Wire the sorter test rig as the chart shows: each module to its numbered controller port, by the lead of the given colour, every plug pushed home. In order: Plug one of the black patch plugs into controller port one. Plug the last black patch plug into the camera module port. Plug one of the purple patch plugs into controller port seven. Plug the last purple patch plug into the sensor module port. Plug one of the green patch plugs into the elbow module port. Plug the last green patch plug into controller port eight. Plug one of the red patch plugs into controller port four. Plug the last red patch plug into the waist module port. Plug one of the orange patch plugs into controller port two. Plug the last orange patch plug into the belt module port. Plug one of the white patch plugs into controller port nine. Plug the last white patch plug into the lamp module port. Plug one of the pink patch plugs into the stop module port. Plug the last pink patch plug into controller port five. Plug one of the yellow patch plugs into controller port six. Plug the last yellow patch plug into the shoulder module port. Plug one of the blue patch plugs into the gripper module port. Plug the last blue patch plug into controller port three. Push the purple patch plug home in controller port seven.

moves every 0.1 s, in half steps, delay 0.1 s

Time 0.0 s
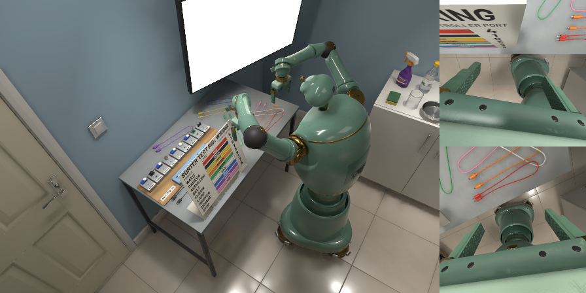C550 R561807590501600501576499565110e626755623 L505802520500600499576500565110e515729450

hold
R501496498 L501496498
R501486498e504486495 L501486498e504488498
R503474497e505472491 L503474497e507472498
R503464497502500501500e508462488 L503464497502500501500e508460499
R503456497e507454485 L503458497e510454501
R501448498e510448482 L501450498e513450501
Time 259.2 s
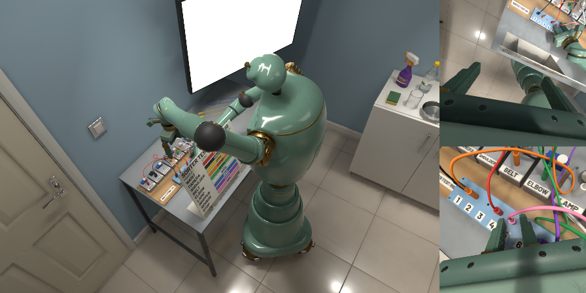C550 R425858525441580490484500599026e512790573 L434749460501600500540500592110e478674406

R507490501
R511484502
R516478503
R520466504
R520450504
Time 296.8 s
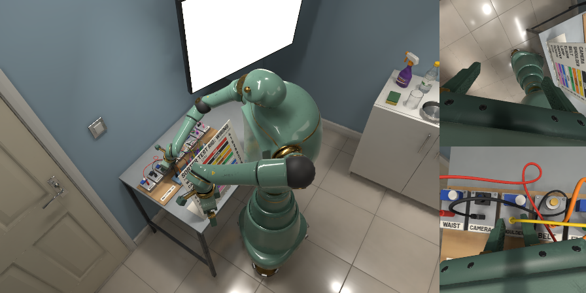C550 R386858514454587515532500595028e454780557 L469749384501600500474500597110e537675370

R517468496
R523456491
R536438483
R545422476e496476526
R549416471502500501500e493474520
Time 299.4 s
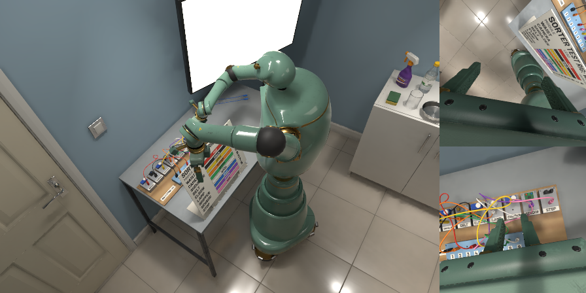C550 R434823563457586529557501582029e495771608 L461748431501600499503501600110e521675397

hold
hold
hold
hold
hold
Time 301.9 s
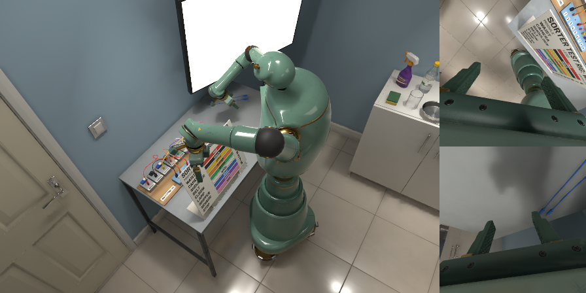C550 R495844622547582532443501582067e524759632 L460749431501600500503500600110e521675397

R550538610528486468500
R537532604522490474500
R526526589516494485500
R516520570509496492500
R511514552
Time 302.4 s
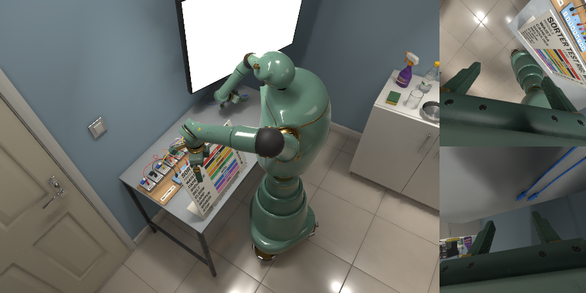C550 R508854649561559553434501575067e523768628 L460749431501600500503500600110e521675397

R505508528
R501502511
hold
R500500500
R502502501500500500469
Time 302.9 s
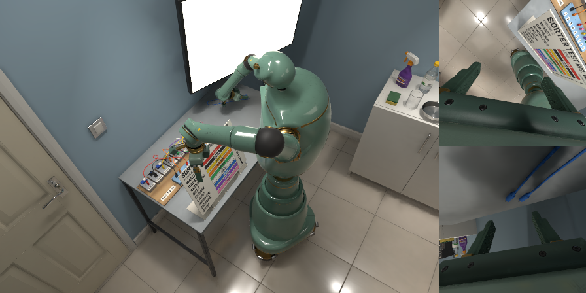C550 R509856656561557555433500574067e523769627 L460749431501600500503500600110e521675397

R509516508
R517530514502500501500
R521540518
R520542520
R512538513
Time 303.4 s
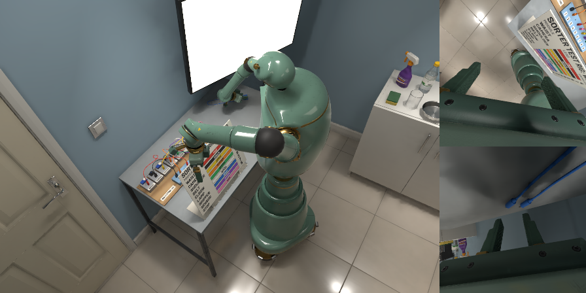C550 R512862659561557555433500574036e523773626 L460749431501600500503500600110e521675397

R506530505
R503520503
R502514501
R500508500
hold
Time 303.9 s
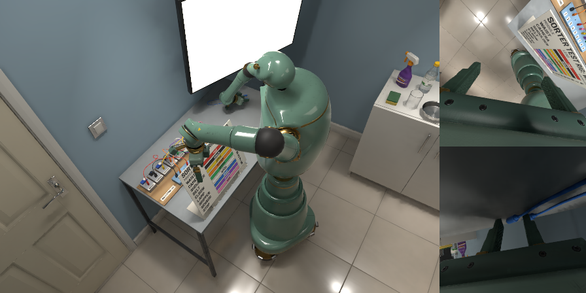C550 R514869661561557555433500574036e521778622 L460749431501600500503500600110e521675397

hold
R498506499500500503465
hold
hold
R500506503499500502500
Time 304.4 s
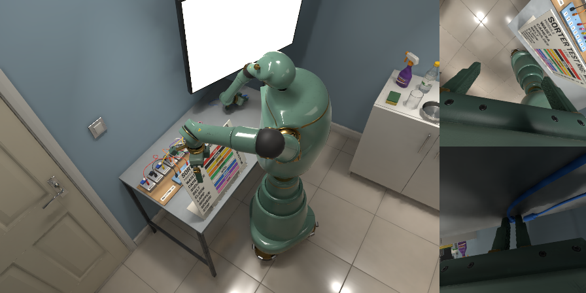C550 R514869661561557555433499574011e521779621 L460749430501600500503500600110e521675397

hold
hold
hold
R504480490
R509454471e520448538
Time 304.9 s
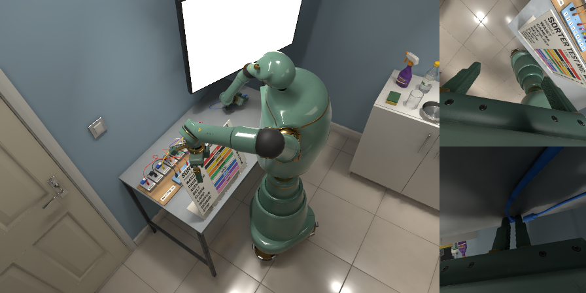C550 R514869660561557555433499574011e521779621 L460749430501600500503500600110e521675397

R519434442499502502500
R524430412499506502500
R527436393496510502500
R527446386493512505500
R526456382491516508500
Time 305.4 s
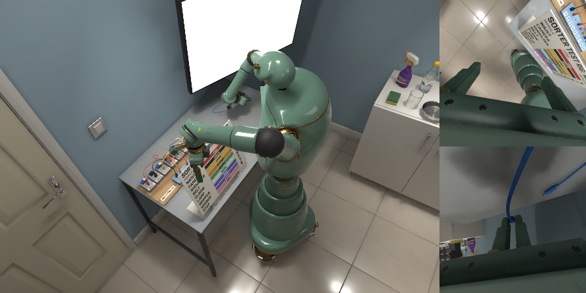C550 R518854643560560553435498576011e528764631 L460749431501600500503500600110e521675397

R524464378490518512500
R519472371488522516500
R513476369486526519500
R506478368483528522500
R497478370485530527500
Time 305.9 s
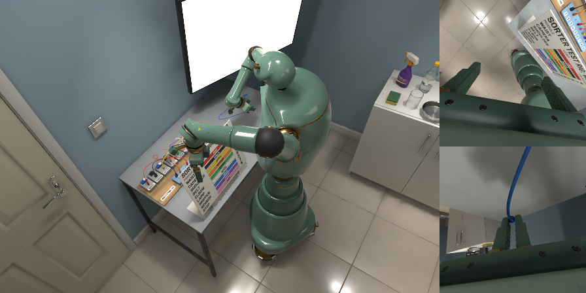C550 R523845607557575534451498587011e530760633 L460749431501600500503500600110e521675397

R470474376485534532500
R441470388485536535500
R413468405486538541500
R394468424489538543500
R384466436493540547500
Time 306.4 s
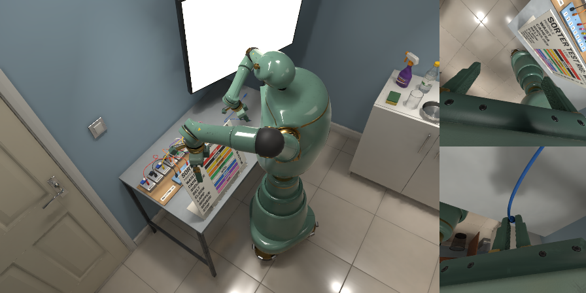C550 R509838578537593508481499598011e526761632 L460749431501600500503500600110e521675397

R378466442495542551500
R373470451499542552500
R368474460505542552500
R363478471509542553500
R363480481511542552500
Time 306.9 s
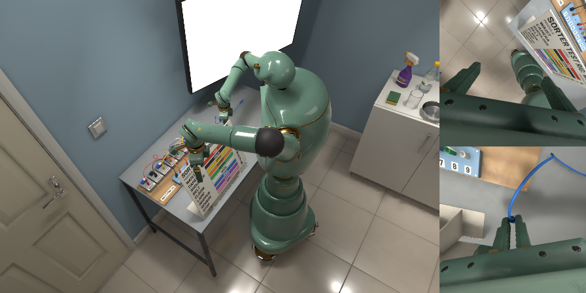C550 R480831566499600501516499599011e516763627 L460749431501600500503500600110e521675397

R362480488515540550500
R365482491519538545500e434524442
R366492492521536542500e431526432
R376508493521532537500e440530426
R409548495515522526500e463538433
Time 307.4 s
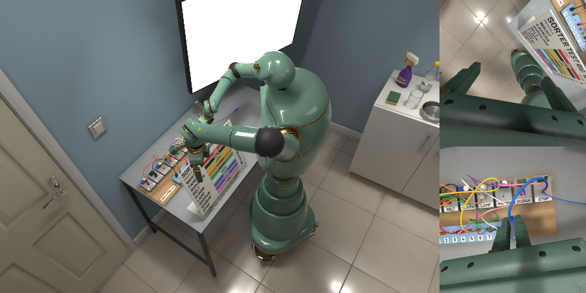C550 R440828562460588525553499585011e500770613 L460749431501600500503500600110e521675397

R445586500508510515500e484540449
R467596508503504508500
R473580516
R470554522
R469528523
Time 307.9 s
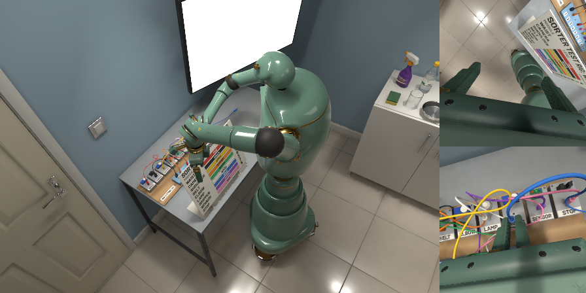C550 R427848563455583534560500580011e495779600 L460749431501600500503500600110e521675397

R480510517
hold
hold
hold
hold
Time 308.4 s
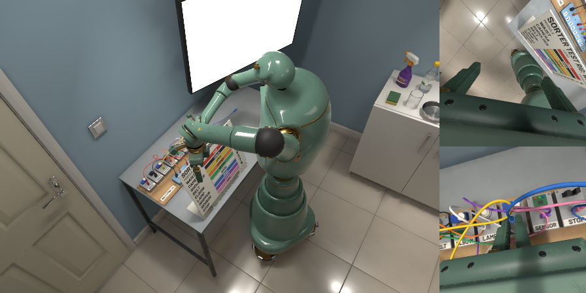C550 R423850566454583533559500581011e494780599 L460749431501600500503500600110e521675397

R500508500
R500514500499500502500
R500516500
R500514500
R500512500
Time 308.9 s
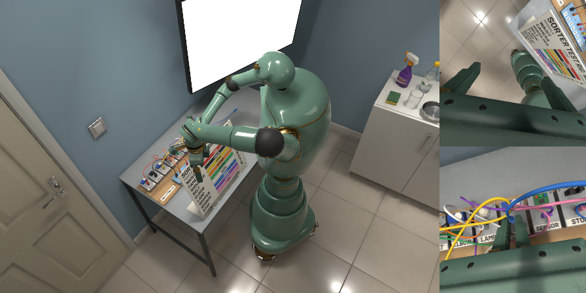C550 R423853566454582533559501580011e494781598 L460749431501600500503500600110e521675397

R502512501
R503512500
R503516500
hold
hold
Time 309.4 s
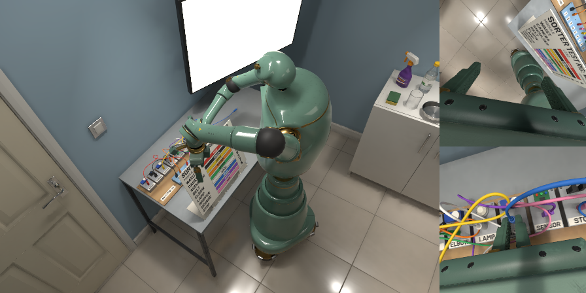C550 R423855566453582533559501581011e495782597 L460749431501600500503500600110e521675397

R499502502
hold
R499502502
R499508502
R499514502
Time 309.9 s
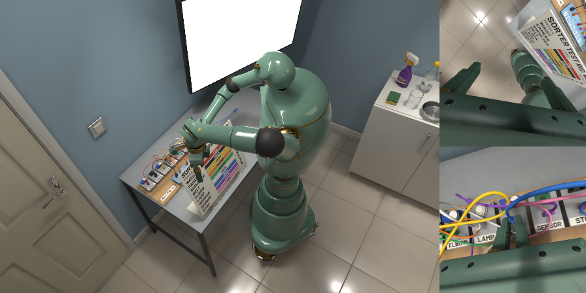C550 R423856566454582533559501581011e495782597 L460749431501600500503500600110e521675397

R500518500
R502520501e497500495
R502518501
hold
hold
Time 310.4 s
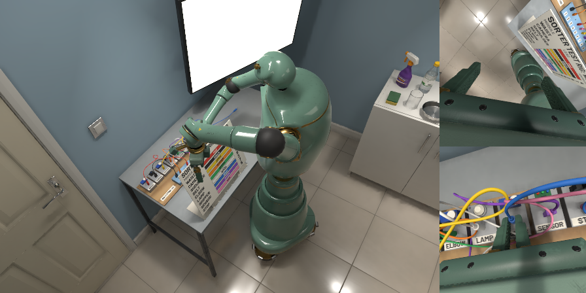C550 R423858566453582534559501581011e494782596 L460749431501600500503500600110e521675397

R500506500
R500500500498500496518
hold
R500498500
hold
hold
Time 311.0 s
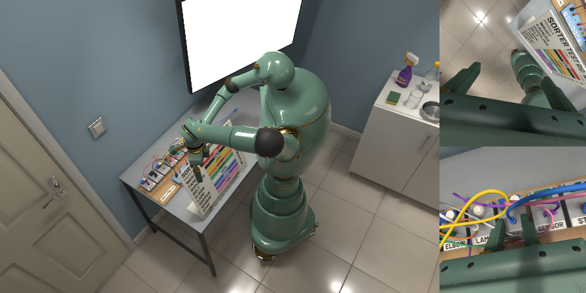C550 R423858566454583533559500581028e494782596 L460749431501600500503500600110e521675397

R504490498
R511480494
R517466486
R524450481500500500538
R528422480498498499500
